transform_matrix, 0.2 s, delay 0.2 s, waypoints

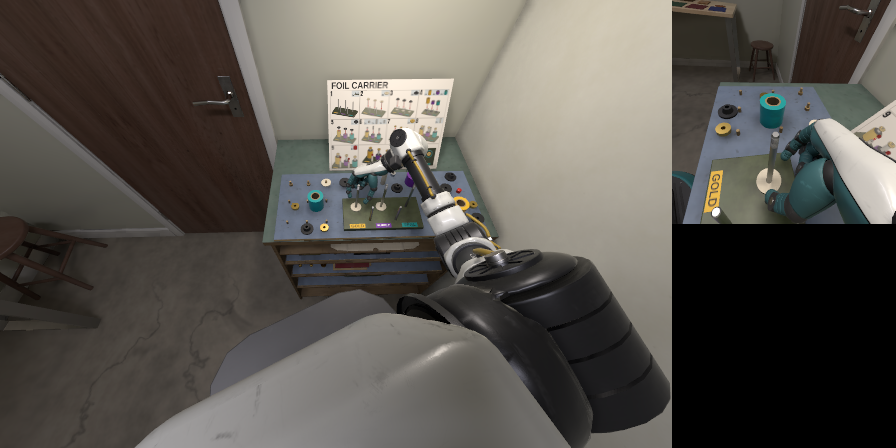R 452 -300 64, -29 37 -88, 78 62 0, 25, tips 15 19 124, 15 74 125, 7 44 68, -10 42 61, -21 40 55. Base. Camera 58 -34 672, 47 -22 -86, -42 -91 0
matrix: -0.549 0.783 -0.292 0.452 0.693 0.622 0.365 -0.300 0.467 -0.002 -0.884 0.064; gripper: 0.025; thumb: 0.015 0.019 0.124; index: 0.015 0.074 0.125; middle: 0.007 0.044 0.068; ring: -0.010 0.042 0.061; little: -0.021 0.040 0.055
base: 0.000 0.000 0.000

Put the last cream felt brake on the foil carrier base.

matrix: -0.338 0.921 -0.196 0.511 0.796 0.390 0.463 -0.317 0.503 0.001 -0.865 0.084; gripper: 0.032; thumb: 0.015 0.015 0.124; index: 0.015 0.078 0.125; middle: 0.007 0.044 0.074; ring: -0.010 0.042 0.063; little: -0.021 0.040 0.058
base: 0.000 0.000 0.001
